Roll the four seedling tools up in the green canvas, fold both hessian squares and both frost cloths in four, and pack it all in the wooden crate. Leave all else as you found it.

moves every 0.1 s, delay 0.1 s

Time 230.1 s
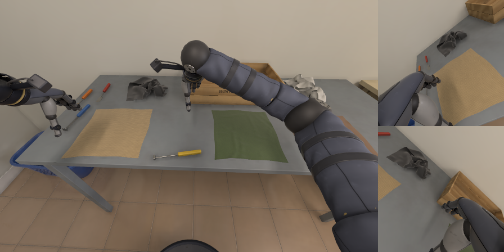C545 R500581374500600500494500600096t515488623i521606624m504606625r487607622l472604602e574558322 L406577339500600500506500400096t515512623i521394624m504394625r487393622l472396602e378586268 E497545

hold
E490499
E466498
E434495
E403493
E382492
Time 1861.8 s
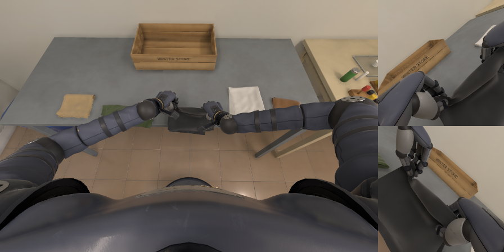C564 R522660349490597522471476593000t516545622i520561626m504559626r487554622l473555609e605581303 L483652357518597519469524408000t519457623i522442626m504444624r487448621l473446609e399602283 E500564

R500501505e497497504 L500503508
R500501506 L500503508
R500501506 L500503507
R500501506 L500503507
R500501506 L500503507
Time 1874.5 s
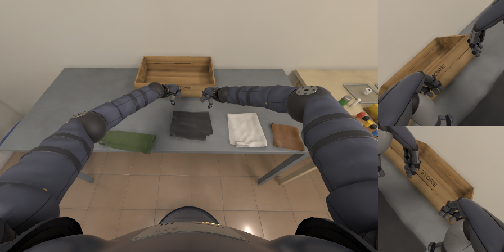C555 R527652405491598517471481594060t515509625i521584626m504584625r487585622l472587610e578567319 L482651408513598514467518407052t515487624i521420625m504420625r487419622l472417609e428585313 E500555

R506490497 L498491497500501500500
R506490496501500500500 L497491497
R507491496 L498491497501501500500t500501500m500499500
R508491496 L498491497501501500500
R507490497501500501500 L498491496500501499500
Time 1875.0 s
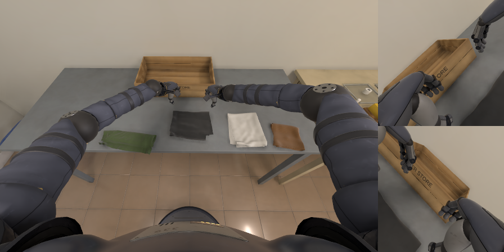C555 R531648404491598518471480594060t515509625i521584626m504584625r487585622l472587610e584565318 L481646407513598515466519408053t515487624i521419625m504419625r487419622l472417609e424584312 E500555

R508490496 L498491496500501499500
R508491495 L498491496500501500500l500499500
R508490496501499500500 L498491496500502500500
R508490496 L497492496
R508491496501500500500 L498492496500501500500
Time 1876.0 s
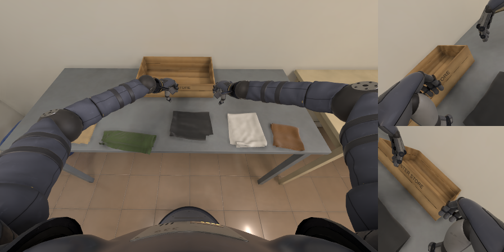C555 R540637399490597521471477593060t515509625i521584626m504584625r487585622l472587610e599559312 L479637402514598516461520410054t515487624i521419625m504419625r487418622l472416609e414580311 E500555

R508492496501500500500 L499494496
R508493495 L499495496500502500500
R508493495 L499496496
R508494496501500500500e508493495 L500497495500501500500t500501500m500499500
R508495496 L500498495500501500500
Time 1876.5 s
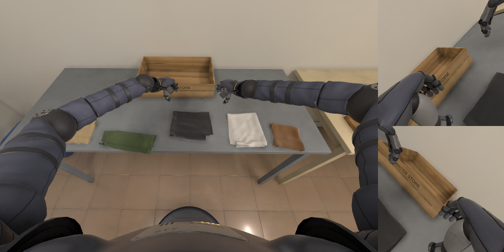C555 R545633397490597523471475592060t515509625i521584626m504584625r487585622l472587610e604556309 L479635400515598516459520411054t515488624i521419625m504419625r487418622l472416609e411579310 E500555

R508496495 L500498496500502500500
R508496496500500501500 L500499496500502500500
R507496496501500501500 L500499496
L500500497500501500500
hold
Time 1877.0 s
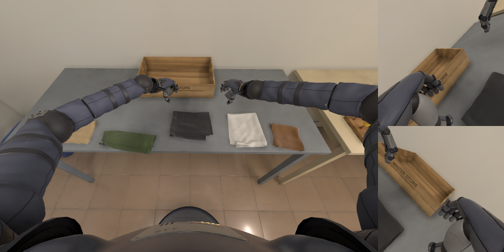C555 R549631395489596524471474592060t515509625i521584626m504584625r487585622l472587610e608556306 L479634398515598515457521412055t515488624i521419625m504418625r487418622l472416609e409579309 E500555

R500500500
hold
hold
R503498498 L501500498
R507497496 L501500496500501500500
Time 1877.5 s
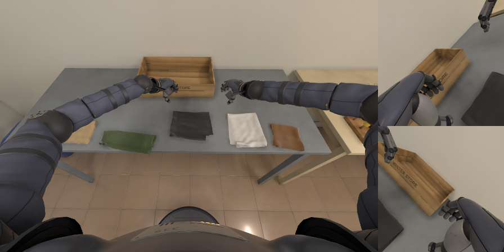C555 R549631394489596524471474592060t515509625i521584626m504584625r487585622l472587610e609555306 L479635398516598515457521412055t515488624i521419625m504418625r487418622l472416609e410579309 E500555

R508497495501500500500 L501500495500502500500
R508496495 L501499495500502500500
R508497495 L501500495500502501500
R507497495 L501500495500502501500
R508497495501500500500 L501500495500502500500
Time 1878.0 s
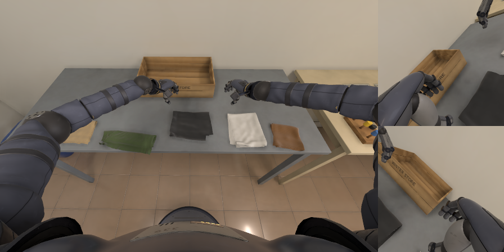C555 R553630392489596525471473592060t515509625i521584626m504584625r487585622l472587610e612555303 L480635395515598515454520414055t515488624i521419625m504418625r487418622l472416609e408579308 E500555

R508497494 L501500495500502500500
R508497494 L502500494500503500500
R508496495501500501500 L502499494499503500500
R508497494 L502500494499503500500
R508498494 L502500494
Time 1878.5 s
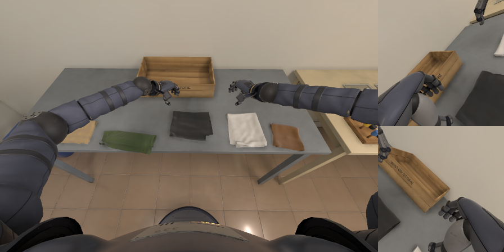C555 R558628389488596527472471591060t515509625i521584626m504584625r487585622l472587610e617554299 L480634392516598513449520416055t515488624i521419625m504418625r487418622l472416609e407579307 E500555

R508497495 L502500494500502500500
R508497494501500500500 L503499494500503501500
R509497494 L503500493499503501500
R509498494 L503500493499503500500
R508498494 L503499493500503500500
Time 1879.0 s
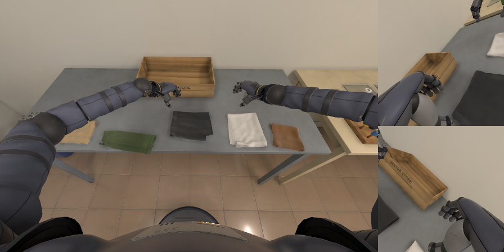C555 R562626386488595528472470591060t515509625i521584626m504584625r487585622l472587610e621554294 L482635389516598512445518418055t515488624i521419625m504418625r487418622l472416609e406579307 E500555

R508498493501500501500 L503499493499503500500
R508498493 L503500493499504500500
R509499493 L503500493500504501500
R509498494501500500500 L503500493499503501500
R509498494 L504500493499503500500
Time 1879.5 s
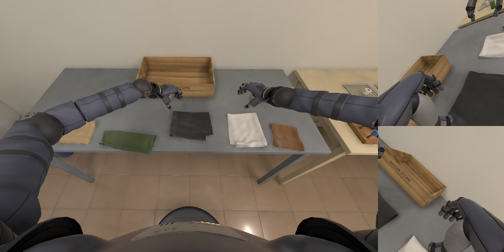C555 R568625382487595529472468591060t515509625i521584626m504584625r487585622l472587610e625554288 L484634384515598509439517422055t515488624i521419625m504418625r487418622l472416609e404578306 E500555

R509499493 L504500493499503500500
R509499493 L503500492499504501500
R508499493501500500500 L504500492499504501500
R509499493 L504500492499503500500
R509499493 L504500492499503500500
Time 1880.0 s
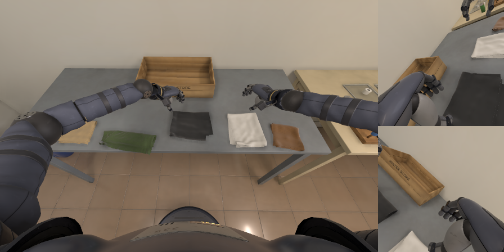C555 R573625378487594530472467590060t515509625i521584626m504584625r487585622l472587610e629554283 L486634380515599507434515426055t515488624i521419625m504418625r487418622l472416609e404578306 E500555

R509499493 L504500493500504500500
R508500493501500501500 L504500493500504501500
R507500494 L503500494499503501500
R506500496 L503499495499502500500
R505499497 L503499496
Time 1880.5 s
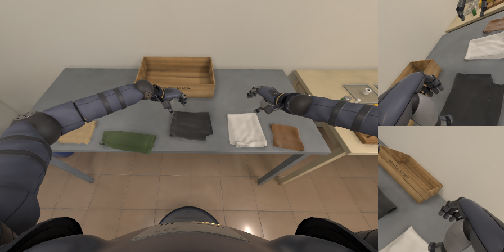C555 R577625375486594531472466590060t515509625i521584626m504584625r487585622l472587610e631554278 L488634376515599505430514430055t515488624i521419625m504418625r487418622l472416609e404578306 E500555

L501500498500501500500
hold
hold
L502501499
L505503498500500501500
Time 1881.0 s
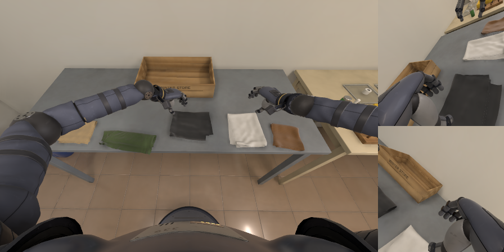C555 R577624375486594531472466590060t515509625i521584626m504584625r487585622l472587610e632554278 L489634376515599505429514431055t515488624i521419625m504418625r487418622l472416609e404578306 E500555

R500500500 L508504497501500502500
L509505496e504500503
L510506495501499501500
L510505496501499502500
L509505495501500502500
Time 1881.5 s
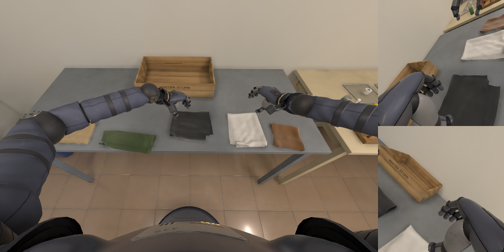C555 R577624375486594531472466590060t515509625i521584626m504584625r487585622l472587610e632554278 L494637374512599507429513431055t515488624i521419625m504418625r487418622l472416609e407578308 E500555

L509506495
L509506495501500501500
L509506496501500502500
L509506497501500502500
L509506497501499502500
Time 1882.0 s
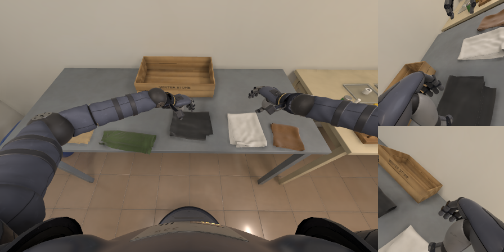C555 R577624375486594531472466590060t515509625i521584626m504584625r487585622l472587610e632554278 L499640372509599508429512431055t515488624i521419625m504418625r487418622l472416609e411581308 E500555

L508506496
L508505495501500501500
L508505496
L508506496501500502500
L508506497
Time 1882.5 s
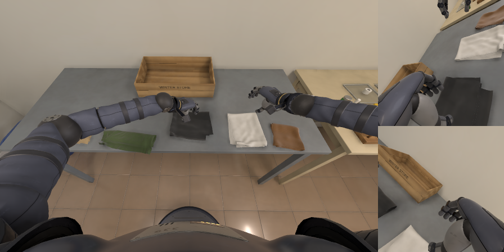C555 R577624375486594531472466590060t515509625i521584626m504584625r487585622l472587610e632554278 L503643370507599510429511431055t515488624i521419625m504418625r487418622l472416609e413584308 E500555

L508506496501500501500
L507506496502500501500
L507505496502500501500
L507505497501500501500
L507506497501500502500
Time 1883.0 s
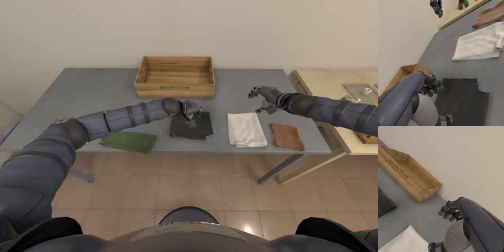C555 R577624375486594531472466590060t515509625i521584626m504584625r487585622l472587610e632554278 L507646368504599512429511431055t515488624i521419625m504418625r487418622l472416609e417587308 E500555

L507506497
L507506496501499501500
L507506497
L506505497501500501500
L506506497
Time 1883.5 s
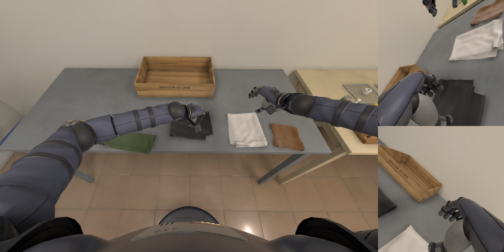C555 R577624375486594531472466590060t515509625i521584626m504584625r487585622l472587610e632554278 L511650366502599514429511430055t515488624i521419625m504418625r487418622l472416609e421590308 E500555

L506506497501500501500
L506506497501500501500
L505506497501500501500e505501501
L505506497501500501500
L505505498502500501500
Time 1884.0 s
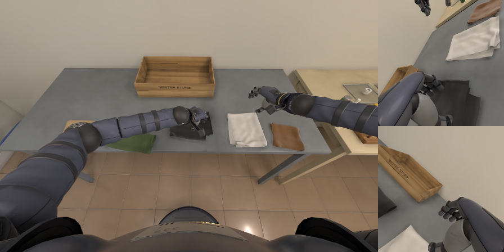C555 R577624375486594531472466590060t515509625i521584626m504584625r487585622l472587610e632554278 L514653365499599515429510431055t515488624i521419625m504418625r487418622l472416609e424591308 E500555

L505506497501500501500
L505506497501500501500
L505506497501500501500
L505506498501500501500
L505506498501500501500
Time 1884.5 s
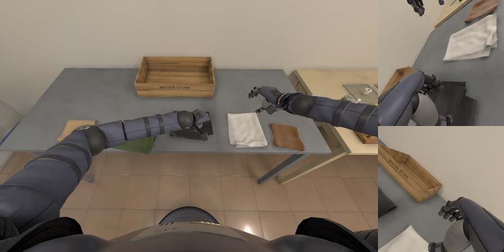C555 R577624375486594531472466590060t515509625i521584626m504584625r487585622l472587610e632554278 L517657364498598517429511431055t515488624i521419625m504418625r487418622l472416609e427594307 E500555

L505506498501500501500
L505506497501500501500
L505506497501500501500
L504506498501500501500
L504506498
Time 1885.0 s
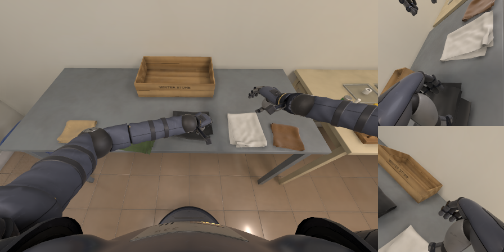C555 R577624375486594531472466590060t515509625i521584626m504584625r487585622l472587610e632554278 L519660362495598519428510431055t515488624i521419625m504418625r487418622l472416609e431597307 E500555

L504506498501500500500
L504506498502500501500
L504506498
L503506498
L503505498501499500500
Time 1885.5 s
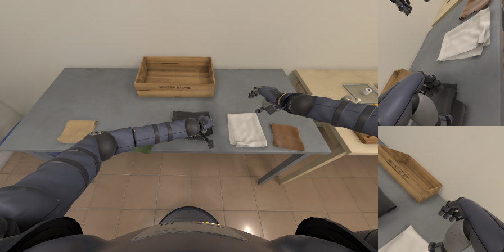C555 R577624375486594531472466590060t515509625i521584626m504584625r487585622l472587610e632554278 L521664361494598521428511431055t515488624i521419625m504418625r487418622l472416609e434599305 E500555

L503504499
L502503499501500501500
L501503499
hold
hold
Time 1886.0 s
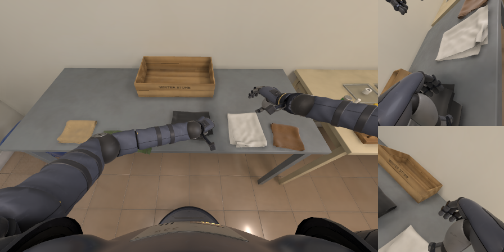C555 R577624375486594531472466590060t515509625i521584626m504584625r487585622l472587610e632554278 L523666361493597522429511431055t515488624i521419625m504418625r487418622l472416609e436600304 E500555

hold
L500500500
L500502500
L500503500
L500503500
L500503500
L500504500
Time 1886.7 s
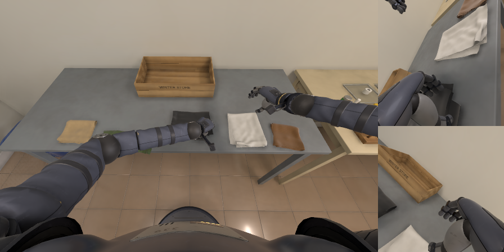C555 R577624375486594531472466590060t515509625i521584626m504584625r487585622l472587610e632554278 L523667361493597522429511431055t515488624i521419625m504418625r487418622l472416609e436601304 E500555

L500504500
L500503500
L500503500
L500504500
L500504499
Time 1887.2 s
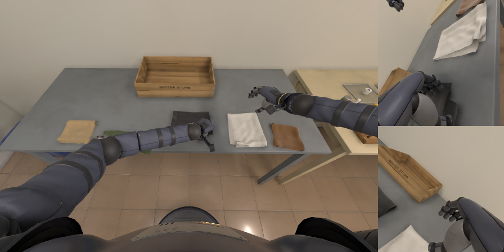C555 R577624375486594531472466590060t515509625i521584626m504584625r487585622l472587610e632554278 L523669361493597522429511431055t515488624i521419625m504418625r487418622l472416609e437601304 E500555

L500503499t500499500m500501500
L500503500
Lm500501500r500503500l500503500
L500502500500499499500t501493500i499503500m500501500r500506500l500506500
L501502501501498499500t501487500i499506500m500503500
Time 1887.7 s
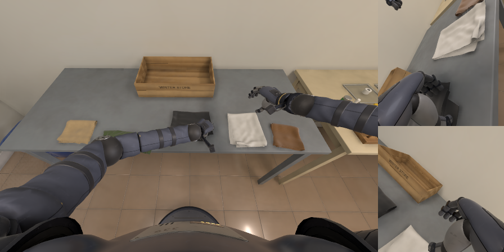C555 R577624375486594531472466590060t515509625i521584626m504584625r487585622l472587610e632554278 L523670361493597522429511431054t514488624i521419625m504419625r487420622l472418609e438602303 E500555

L501502501t502481498i500509499m500504499
L501502501501499500500t503480497i500511499m500506499r500503500l500503500
L501501501501498499500i500509499m500507499r500506500l500506500
L501500501t500495499i500505500r500506500
L501499501500499499500t499503501i500499500m500502500r500502500l500502500
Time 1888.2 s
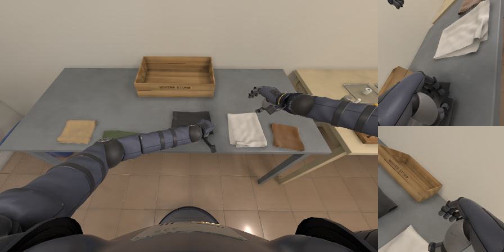C555 R577624375486594531472466590060t515509625i521584626m504584625r487585622l472587610e632554278 L523671361494597523431513429020t516465621i521433624m504428624r487429622l472427609e438604302 E500555

L501499501501498500500t499511502i500495501m500499501r500498500l500498500
L501500500501498500500t499514502i500494501m500498501r500496500l500496500
L502500500501498499500t500510502i500497501m500499501r500498500l500498500
hold
L501501500500498500500t500502501r500503500l500503500
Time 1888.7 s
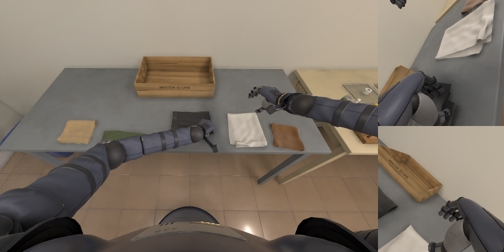C555 R577624375486594531472466590060t515509625i521584626m504584625r487585622l472587610e632553278 L524670362494597525434515427035t514477624i521427625m504426625r487426622l472424609e440604301 E500555

L501502501501498500500i500501500m500502500r500502500l500502500
L501502501501498499500t501499500i500503500m500503500r500502500l500502500e502501500
L500502501501497499500t502494499m500501499r500505500l500505500
L501502501501497499500t503488498i500506499m500502499
L501502501501497499500t503482496i500508498m500504499r500504500l501504500
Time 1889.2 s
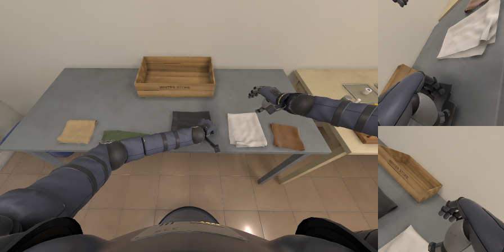C555 R577624375486594531472466590060t515509625i521584626m504584625r487585622l472587610e632553278 L525670362494597525437516424031t514475624i521430625m504429625r487431622l472429609e441605301 E500555

L501501501501498499500t503483495i500509497m500505499r500502500
L502500500501497499500t501491498i500505499r500503500l500503500
L501500500502496499500t500502501i500500501m500502500r500503500l500503500
L501500500502496499500t499506503r500503500l500503500
L501499501502497499500t499504502i500500501m500501501r500503500l500503500
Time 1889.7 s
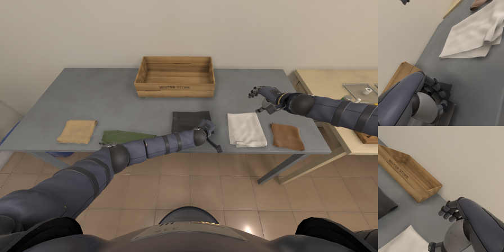C555 R577624375486594531472466590060t515509625i521584626m504584625r487585622l472587610e632553278 L526671363494596528443519420011t516462621i521438624m504434624r487436622l473434609e443607299 E500555

L501500501501497499500i500501500
L501501500501497499500t500498500i500502500m500502500r500502500l500502500
L501500500501497499500t499507502i500498501m500501501r500497500l500497500
Lt499508502i500497501
Lt500509502
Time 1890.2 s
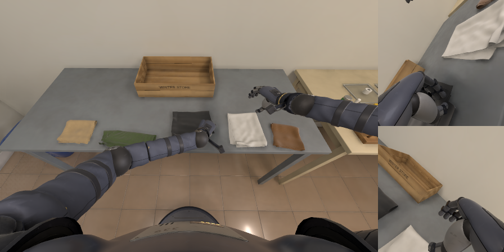C555 R577624375486594531472466590060t515509625i521584626m504584625r487585622l472587610e632553278 L526670363495596529447522418015t515466623i521437625m504435626r487436622l472434609e444608298 E500555

Lt500508502
Lt500507502
Lt501507502
Lt501507501
Lt501507501
L499501499t501507501
L499499499t501507501
L499496500
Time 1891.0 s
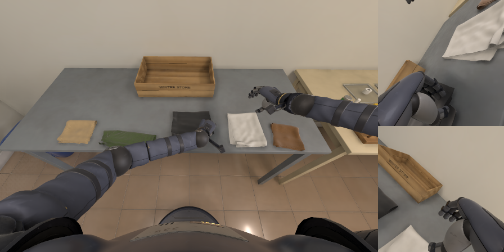C555 R577624375486594531472466590060t515509625i521584626m504584625r487585622l472587610e632553278 L526670363494596529447522418021t515472624i521436625m504435626r487435622l472433609e444608298 E500555

L499494500
L500493500t500499500
L500493500t500496500
L500494500t500495499
L500496500
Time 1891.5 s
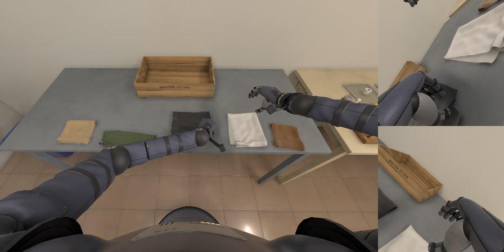C555 R577624375486594531472466590060t515509625i521584626m504584625r487585622l472587610e632553278 L526667363494596529447522418023t515473625i521436625m504435626r487435622l472433609e443608298 E500555

L500497500
Li500499500r500499500l500499500
hold
L499500500500501501500t500502500i500498500m500498499r500498500l500498500
L499500500500503502500
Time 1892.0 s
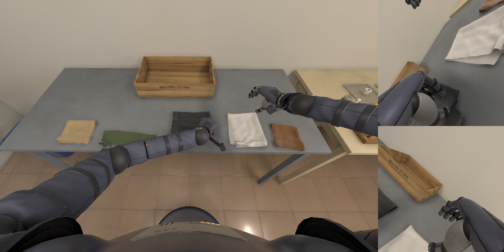C555 R577624375486594531472466590060t515509625i521584626m504584625r487585622l472587610e632553278 L526665363494596529447522418021t515471624i521435625m504435626r487434622l472433609e443607299 E500555

L500500499500504502500t500504500i500496500m500496500r500496500l500496500
L500500499500505502500r500497500
L499500499500505502500t500504500i500496500m500496500r500496500l500496500
L499500499500506503500t500504500i500496500m500496500r500496500l500496500
L499500499500507504500t500504500m500496500
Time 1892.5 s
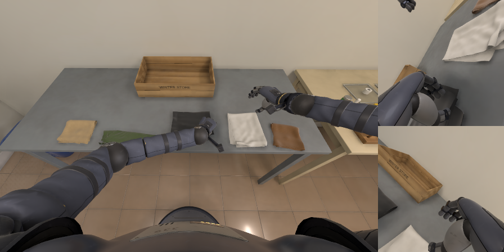C555 R577624375486594531472466590060t515509625i521584626m504584625r487585622l472587610e632553278 L526666363493595529440520422030t515475624i521430625m504431625r487430622l472428609e441606300 E500555

L498500499499508504500t500506500i500495500m500495500r500495500l500495500e495490508
L498500499499509504500t500504500r500497500
L499501498499509504500t500507500i500493500m500493500r500493500l500493500
L499501498499510504500t500504500i500497500m500497500r500497500l500497500
L499500498500511505500t500509500i500492500m500491500r500491500l500492500
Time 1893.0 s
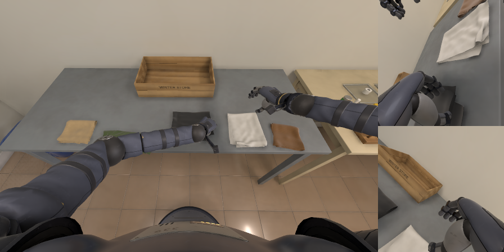C555 R577624375486594531472466590060t515509625i521584626m504584625r487585622l472587610e632554278 L525666362490595530426513434047t515484624i521422625m504422625r487422622l472419610e439601304 E500555

L498500499500511505500t500503500i500497500m500497500r500497500l500497500
L498501498499510505500t500509500i500491500m500491500r500491500l500492499
L498501499499509505500t500503500i500497500m500497500r500497500l500498499
L499501499499507503500t500508500i500492500m500493500r500492500l501495499
L500501499499505502500i500495500m500495500l500496499
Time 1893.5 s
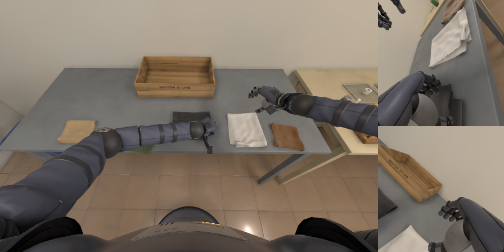C555 R577624375486594531472466590060t515509625i521584626m504584625r487585622l472587610e632554278 L524667361487594531415505448064t515493624i521414626m504413625r487413622l472410609e438596308 E500555

hold
hold
L499499500500500500500
hold
L500500500
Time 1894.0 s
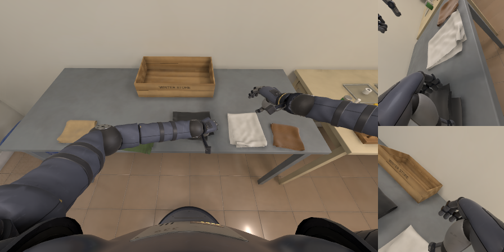C555 R577624375486594531472466590060t515509625i521584626m504584625r487585622l472587610e632554278 L524667361487594531412503452074t515498624i521409626m504409625r487408622l472407608e438595309 E500555

L500501500
L500502499r500501500
L500503499
L500503500500501500500m500501500
L500503500t500499500
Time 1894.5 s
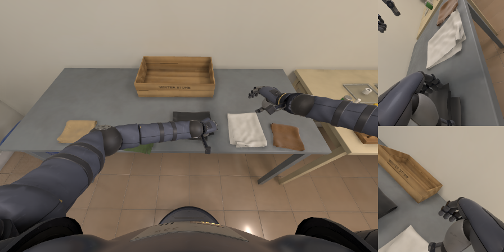C555 R577624375486594531472466590060t515509625i521584626m504584625r487585622l472587610e632554278 L524668361486594531412503452074t515498624i521409626m504409625r487408622l472407608e438595308 E500555

L500504500t500498500i500499500l500501500
L499504499t500499500i500501500
L499503499
L499504500
L500504500t500499500i500499500r500501500
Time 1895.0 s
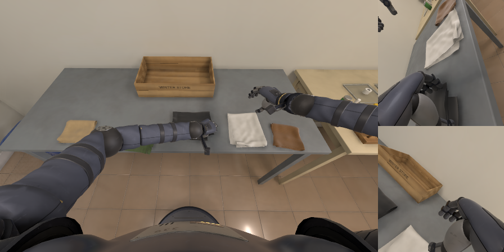C555 R577624375486594531472466590060t515509625i521584626m504584625r487585622l472587610e632554278 L524670361487594531412503453072t515497624i521409626m504409625r487409622l472408608e439596308 E500555

L500503500i500501500l501502501
L501503499t500498500i500502500m500502500r500502500l500501501
Lt500493500r500505500l500505501
L501501500t501484500i500506500m500504500r500505500
L501501501t502477499i500511500m500506500r500504500l500504500
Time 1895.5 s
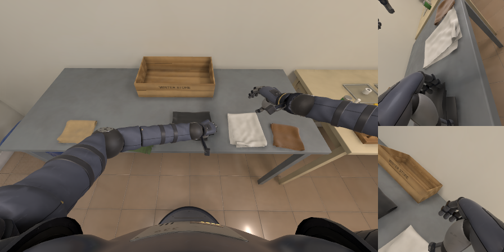C555 R577624375486594531472466590060t515509625i521584626m504584625r487585622l472587610e632554278 L524671361487594531412503453070t514495624i521410626m504411625r487411622l472410609e439597308 E500555

L502501501t502479498i500512500m500507499r500504500l500503500
L502502501500499499500t502488498i500509499m500508499r500507500l500506500
Lt501497499i500506499m500506499r500508500l500506500
L500501500500499500500t500504501i500502500m500502500r500504500l500503500
L500501500t499511502i501498501m500499501r500499500l500499500
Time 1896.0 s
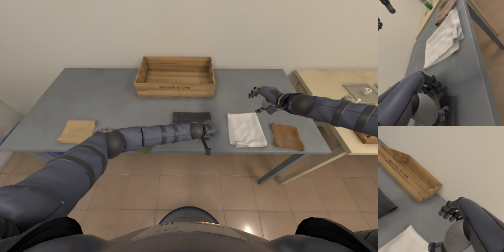C555 R577624375486594531472466590060t515509625i521584626m504584625r487585622l472587610e632554278 L525671361487594531412504452035t516472622i520423625m504422624r487422622l472420609e440597307 E500555

Lt499516502i501494501m500495501r500494500l500495500
L501501501500499501500t500512501i501496500m500499501r500497500l500498500
Lt500512500i500496499m500499500r500498500l500498500
L501502501500499500500t501507500i500499500m500501500r500501500l500501500
hold
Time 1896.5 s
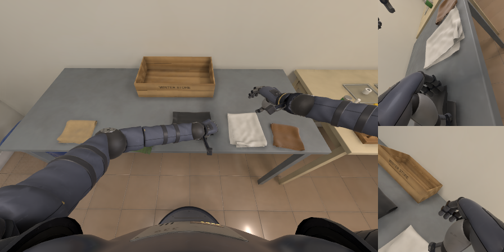C555 R577624375486594531472466590060t515509625i521584626m504584625r487585622l472587610e632554278 L526671362486594531413504451054t514487624i521419625m504419625r487418622l472416609e441598307 E500555

L500501500500499500500t501501500r500503500l500503500
L500502500t502491500i500504500m500502500r500506500l500505500
L501502501501499499500t502482498i500508499m500504499
L501502501t502477497i500511499m500505499
L502502500500499500500t503480497i500510499m500506499r500503500l500503500
